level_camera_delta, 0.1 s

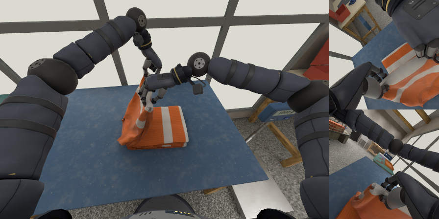R -63 316 321, -40 92 -3, -91 -40 -9, 3, tips 16 38 123, 25 57 125, 3 56 125, -10 43 56, -22 42 51. L -78 316 486, -39 92 -4, -92 -39 -8, 3, tips 16 -39 124, 24 -57 126, 2 -55 124, -10 -43 56, -22 -42 51. Base. Head 0 48. Camera 1413, 0 74 67, 100 0 0

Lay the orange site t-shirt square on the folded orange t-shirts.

R517510501499500501497t503530485i496484493m502485492r500500500l500500501 L516510502500500501497t503470485i496517492m503514493r499500501l500500500 B500500500
